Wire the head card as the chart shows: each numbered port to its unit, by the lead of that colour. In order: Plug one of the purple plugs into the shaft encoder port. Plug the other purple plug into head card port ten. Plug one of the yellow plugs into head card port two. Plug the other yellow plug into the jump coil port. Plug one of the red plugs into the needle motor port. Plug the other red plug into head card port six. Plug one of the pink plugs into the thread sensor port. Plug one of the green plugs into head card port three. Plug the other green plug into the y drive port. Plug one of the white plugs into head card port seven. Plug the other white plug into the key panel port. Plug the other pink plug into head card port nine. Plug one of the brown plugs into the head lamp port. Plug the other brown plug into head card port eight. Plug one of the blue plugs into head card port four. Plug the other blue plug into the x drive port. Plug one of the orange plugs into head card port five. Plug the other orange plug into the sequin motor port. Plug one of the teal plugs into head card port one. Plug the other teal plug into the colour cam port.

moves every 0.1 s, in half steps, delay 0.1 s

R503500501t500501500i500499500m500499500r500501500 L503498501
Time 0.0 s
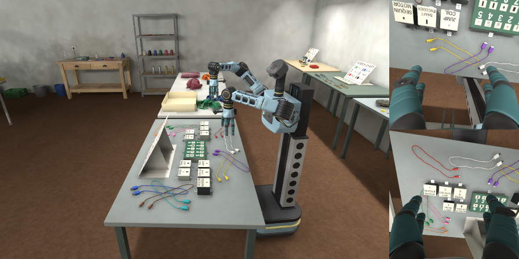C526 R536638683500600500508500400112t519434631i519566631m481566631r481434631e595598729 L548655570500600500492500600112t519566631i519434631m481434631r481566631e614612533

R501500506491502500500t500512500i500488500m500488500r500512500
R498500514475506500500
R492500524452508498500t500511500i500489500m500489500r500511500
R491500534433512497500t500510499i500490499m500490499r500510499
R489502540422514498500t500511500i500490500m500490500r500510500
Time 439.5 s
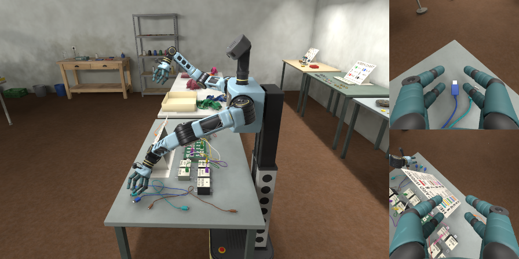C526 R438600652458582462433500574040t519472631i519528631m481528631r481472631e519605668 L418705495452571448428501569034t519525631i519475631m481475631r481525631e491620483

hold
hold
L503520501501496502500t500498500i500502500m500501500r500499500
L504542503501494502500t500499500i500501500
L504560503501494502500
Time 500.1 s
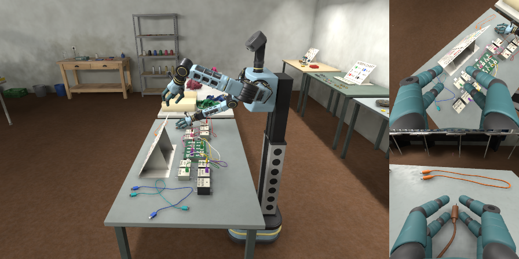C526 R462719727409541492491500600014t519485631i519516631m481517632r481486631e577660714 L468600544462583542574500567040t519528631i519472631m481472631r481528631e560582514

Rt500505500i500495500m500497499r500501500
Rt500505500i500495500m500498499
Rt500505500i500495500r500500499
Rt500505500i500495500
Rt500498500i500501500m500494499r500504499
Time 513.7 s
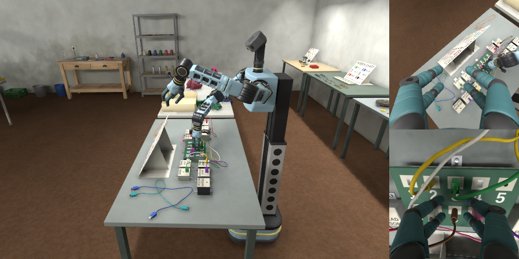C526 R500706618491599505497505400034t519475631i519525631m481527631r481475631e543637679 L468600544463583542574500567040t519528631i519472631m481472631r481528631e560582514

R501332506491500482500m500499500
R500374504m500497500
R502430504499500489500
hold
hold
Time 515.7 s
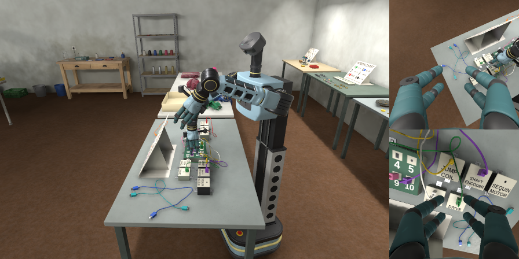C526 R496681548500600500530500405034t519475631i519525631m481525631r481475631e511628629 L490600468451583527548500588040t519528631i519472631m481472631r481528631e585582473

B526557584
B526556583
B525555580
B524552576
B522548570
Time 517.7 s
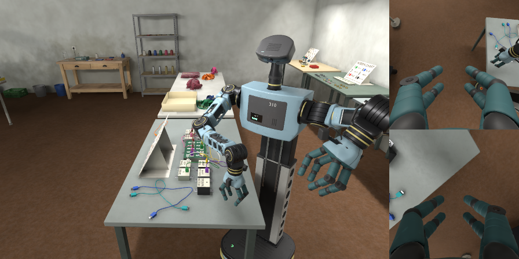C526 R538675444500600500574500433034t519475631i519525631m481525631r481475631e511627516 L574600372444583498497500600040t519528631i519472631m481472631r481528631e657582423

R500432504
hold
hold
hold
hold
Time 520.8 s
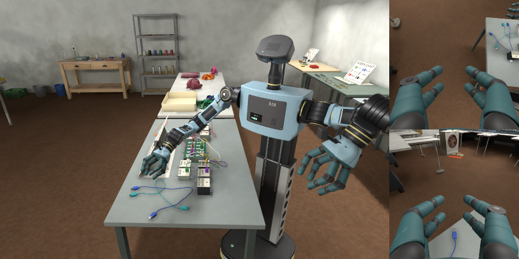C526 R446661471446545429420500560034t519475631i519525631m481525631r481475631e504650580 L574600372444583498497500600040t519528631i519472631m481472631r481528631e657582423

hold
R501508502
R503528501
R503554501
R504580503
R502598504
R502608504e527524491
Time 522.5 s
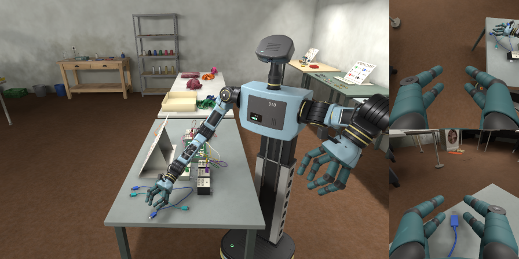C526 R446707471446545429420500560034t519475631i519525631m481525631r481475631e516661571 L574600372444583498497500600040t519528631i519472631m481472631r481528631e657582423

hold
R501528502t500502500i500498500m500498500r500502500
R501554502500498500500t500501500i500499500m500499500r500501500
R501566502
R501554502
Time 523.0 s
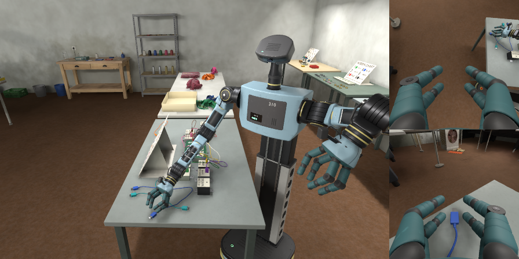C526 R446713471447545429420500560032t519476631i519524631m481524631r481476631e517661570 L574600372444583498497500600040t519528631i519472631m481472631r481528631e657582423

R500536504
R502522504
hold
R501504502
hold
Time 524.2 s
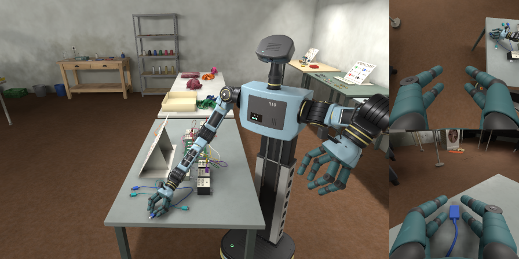C526 R446719470447545428420500559021t519481631i519519631m481522631r481479631e517661566 L574600372444583498497500600040t519528631i519472631m481472631r481528631e656582423

Rt500506500m500494500r500505500
Rt500506500i500494500m500494500r500506500
Rt500506500i500494500m500493500r500506500
Rt500506500i500494500m500493499r500506500
Rt500506500i500494500m500498499r500500499
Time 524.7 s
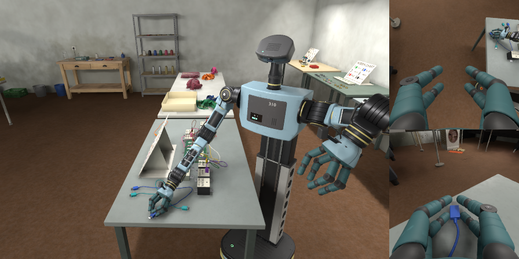C526 R446719471447545428420500560005t519490631i519511631m481519632r481485632e517661566 L574600372444583498497500600040t519528631i519472631m481472631r481528631e656582423

Rt500501499i500498499m500495498r500503498
Rt500507496i500489494m500483493r500514494
Rt500505496i500490494m500484494r500514495
Rt500501499i500496498m500488497r500509498
R502500504t500496501i500502501m500492499r500505500
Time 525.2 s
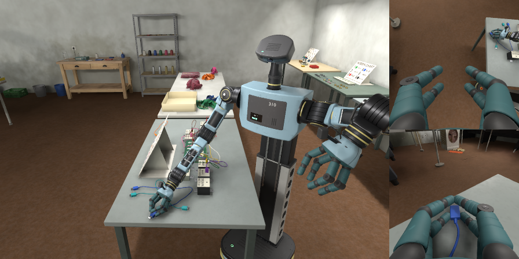C526 R446719470447545428420500559000t519495630i519506630m481518632r481486631e517661565 L574600372444583498497500600040t519528631i519472631m481472631r481528631e656582423

R502494504t500495501i500504501m500493499r500503500
R501484502m500491499r500504500
R501470502m500490498r500506498
R501452502500500500500m500489498r500507498
R502440504m500489497r500509497e488492529
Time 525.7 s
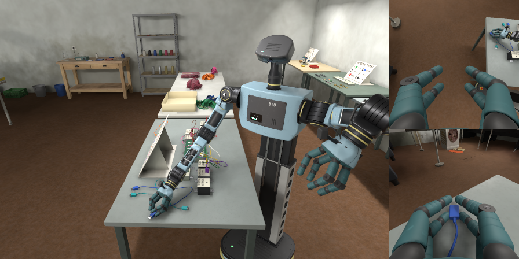C526 R446717470447546428420500559004t519489631i519510631m481516633r481484633e517661567 L574600372444583498497500600040t519528631i519472631m481472631r481528631e657582423

R502446504m500488496r500510497
R501464502m500488495r500511496
Rm500487495r500512496
Rm500486494r500513495
Rm500485494r500514494
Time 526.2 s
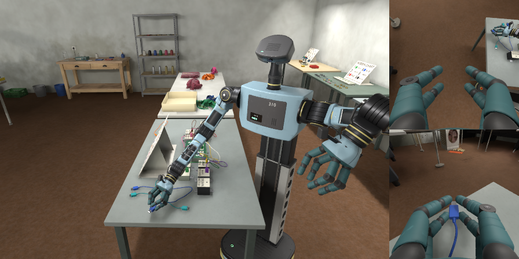C526 R446708471447546429420500560005t519489631i519510631m481515633r481484633e515660571 L574600372444583498497500600040t519528631i519472631m481472631r481528631e657582423

Rr500515494
R502494504m500484493r500516493
R498474505502502499500m500483493r500517493
R495446507503502496500m500482492r500518493
R489410510504504495500r500519492
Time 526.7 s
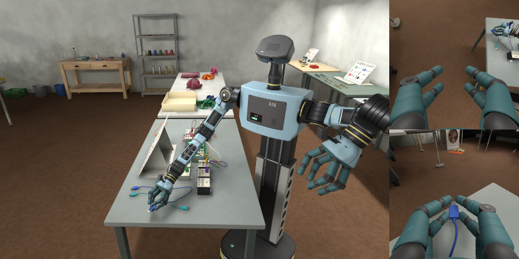C526 R446707471447546429420500560005t519489631i519510631m481515633r481484633e515660572 L574600372444583498497500600040t519528631i519472631m481472631r481528631e657582423

R487384514506504495500m500481492e457466534
R481368519508506494500m500480491r500520491
R477362525506508495500r500521491
R470364534503510496500m500479490r500522490
R463368542498512501500m500478490r500523490
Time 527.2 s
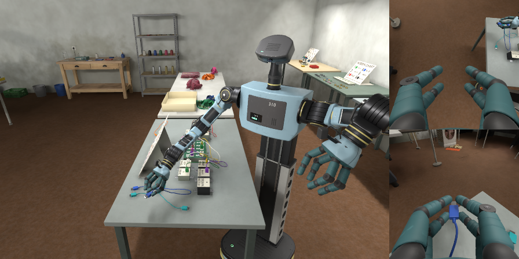C526 R443685474446551433422500563005t519489631i519510631m481515632r481484632e508654579 L574600372444583498497500600040t519528631i519472631m481472631r481528631e657582423

R455372553496514505500m500477489r500524489e468460533
R449376558494516505500r500525489e470458534
R447378562492516506500m500476488r500525488e472458533
R447380562492516506500r500526488e475460529
R447380562493516508500m500475487r500527487e476460524
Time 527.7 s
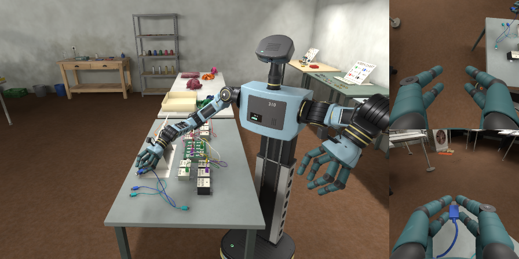C526 R434659484439548438429500570005t519489631i519510631m481515632r481484632e502646586 L574600372444583498497500600040t519528631i519472631m481472631r481528631e657582423

R447382562493516508500m500474487r500528487e477460521
R448380561493516508500m500474486r500529486e477460517
R448380561493516508500m500473486r500529485e476458515
R450380560494514510500r500530485e476458510
R450378560494514510500m500472485r500531484e475456509
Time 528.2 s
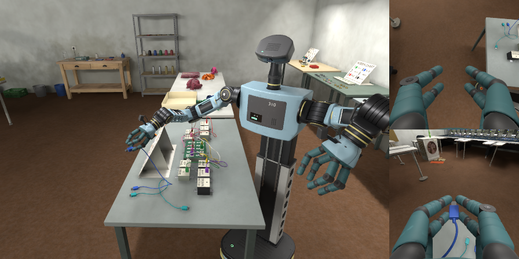C526 R422635496430542442437500577005t519489631i519510631m481515632r481485632e497637590 L574600372444583498497500600040t519528631i519472631m481472631r481528631e657582423

R452380559494514510500m500471485e475454504
R452378559493514508500m500471484r500532483
R452378559495512507500m500470483r500533482
R452376559495512507500
R456374554494512510500m500469482r500534481
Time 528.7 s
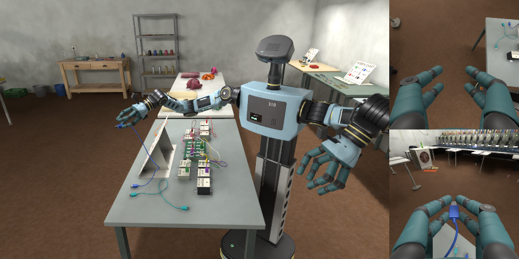C526 R412610507422535448444500583005t519489631i519510631m481515632r481485632e492628592 L574600372444583498497500600040t519528631i519472631m481472631r481528631e657582423

R462372549495512512500m500468482r500535481
R474366536493510513500r500535480
R486362525493508513500m500467481r500536479e473450465
R497358515491506514500
R504358507492504515500m500466480r500537478
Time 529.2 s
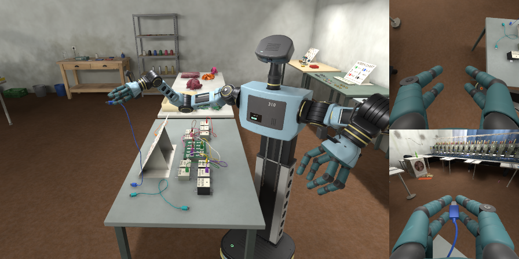C526 R404584516417528452450500587005t519489631i519510631m481515632r481485632e487619587 L574600372444583498497500600040t519528631i519472631m481472631r481528631e657582423

R514358502492502515500m500465479r500538477
R526358493493502513500
R538360487494502510500m500464478r500539476
R551364480
R561370475498500505500m500463477
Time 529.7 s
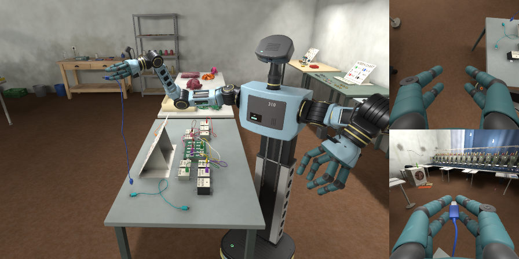C526 R406555516414519453452500588005t519489631i519510631m481515632r481485632e482608575 L574600372444583498497500600040t519528631i519472631m481472631r481528631e657582423

R572380469
R591400462498500505500m500462476r500539475e503438444
R606424453m500462475e505452454
R619454447497500506500e505474461
R626478443m500461475e505486461
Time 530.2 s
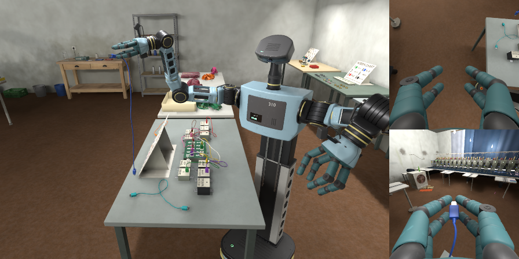C526 R421532509413516453452500588005t519489631i519510631m481514632r481485632e481594563 L574600372444583498497500600040t519528631i519472631m481472631r481528631e657582423

R630492441496500505500e505492461
R630498439497500504500
R631500440497500504500
R631502440497498504500
R631502440497498504500
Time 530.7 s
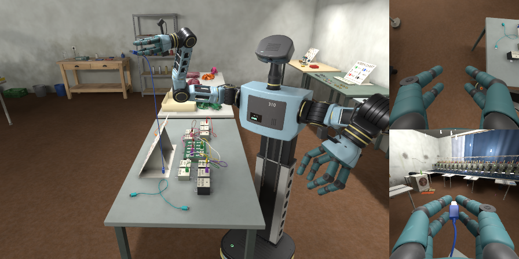C526 R447529497412512453453500588005t519489631i519510631m481514632r481485632e483591554 L574600372444583498497500600040t519528631i519472631m481472631r481528631e657582423

R627502440
R611500449499500503500e524470442
R590500460
R556500478498500501500
hold
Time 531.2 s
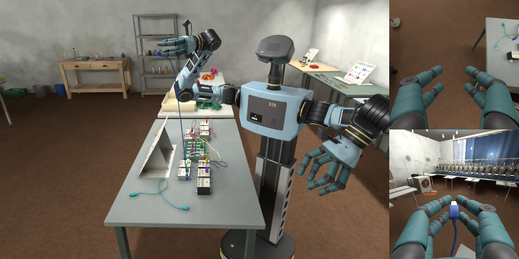C526 R472529485412509453453500588005t519489631i519510631m481514632r481485632e487586542 L574600372444583498497500600040t519528631i519472631m481472631r481528631e657582423

R507500501
hold
hold
hold
hold
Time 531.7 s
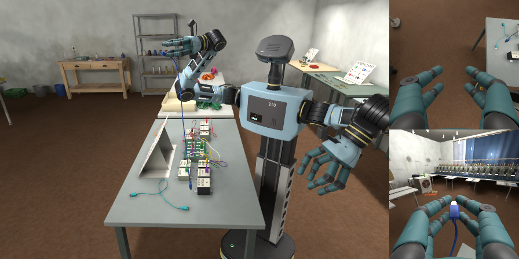C526 R475529484412508453452500588005t519489631i519510631m481514632r481485632e488585540 L574600372444583498497500600040t519528631i519472631m481472631r481528631e657582423

B500500499
B500500494
B500500487
B500500478
B499500470
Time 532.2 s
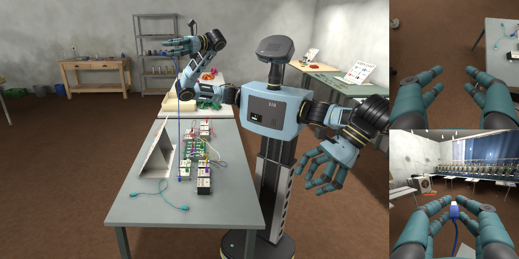C526 R475529485412508454454500589005t519489631i519510631m481514632r481485632e488585542 L571600372444583499498500600040t519528631i519472631m481472631r481528631e655582422

B499500462
B499500455
B500500447
B499501441
B499501435
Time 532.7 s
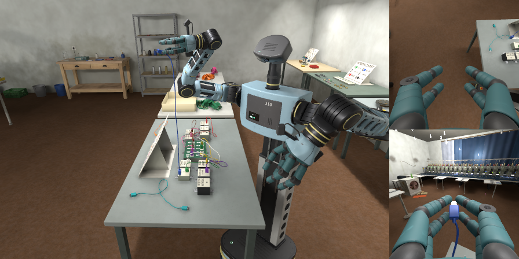C526 R469529505406508467467500594005t519489631i519510631m481514632r481485632e490585559 L548600379444583507513500599040t519528631i519472631m481472631r481528631e638582416

B499500430
B500500425
B499500420
B499501417
B499500415
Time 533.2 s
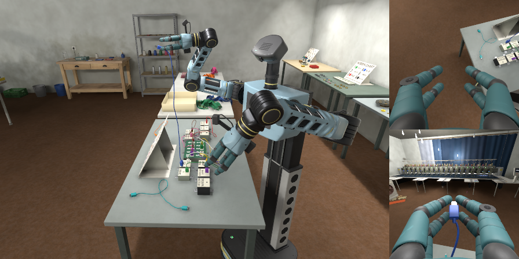C526 R465529541401509492492500600005t519489631i519510631m481514632r481485632e499585588 L510600399448583521537500593040t519528631i519472631m481472631r481528631e606582412

B499500413
B499500412
B498501412
B499501413
B499500414
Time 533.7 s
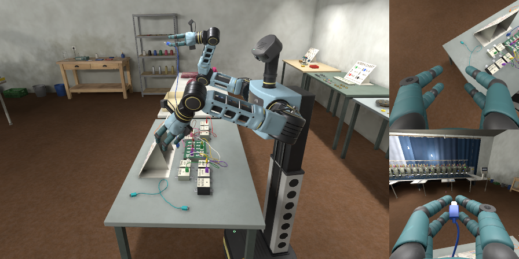C526 R473530584403509523523500597005t519489631i519510631m481514632r481485632e520585618 L472600435457583536564500577040t519528631i519472631m481472631r481528631e568582418

B499500416
B499500419
B499501423
B499500428
B499500433
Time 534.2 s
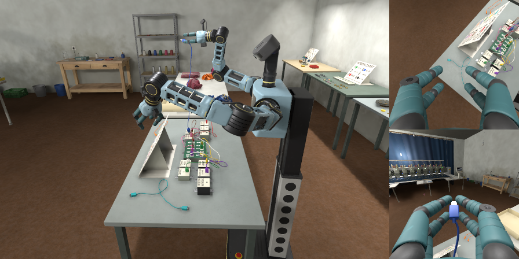C526 R492530621414509550550500586005t519489631i519510631m481514632r481485632e548585639 L448600479470583547584500555040t519528631i519472631m481472631r481528631e534582434

B499500439
B499501445
B499500452
B500500460
B500500468
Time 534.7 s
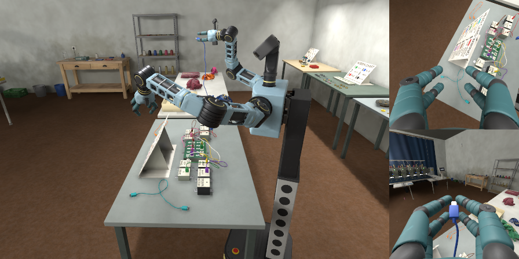C526 R513529643427509567568500574005t519489631i519510631m481514632r481485632e571585649 L440600514480583552593500536040t519528631i519472631m481472631r481528631e514582452

B500500475
B499500483
B500500491
hold
hold
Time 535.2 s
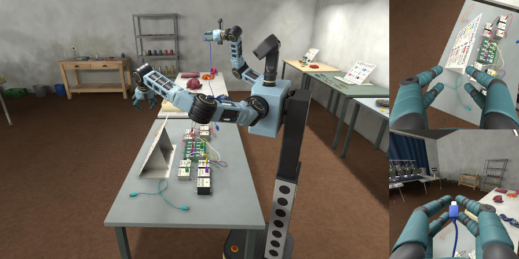C526 R522530651432509573573500568005t519489631i519510631m481514632r481485632e580585652 L438600527485583554596500528040t519528631i519472631m481472631r481528631e508582460

hold
hold
hold
hold
hold
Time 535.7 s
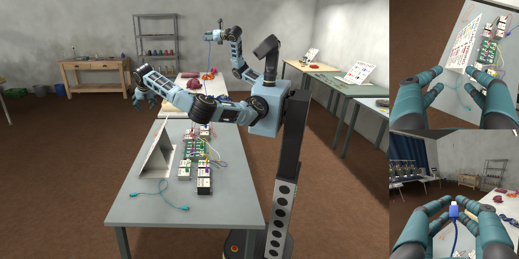C526 R522530650432509573573500568005t519489631i519510631m481514632r481485632e580585652 L438600527485583554596500528040t519528631i519472631m481472631r481528631e508582460

R512498496502494487500
R518496495505488475500
R530494500507478458500
R536494508506470447500e540458513
R540494515502462443500e557450518
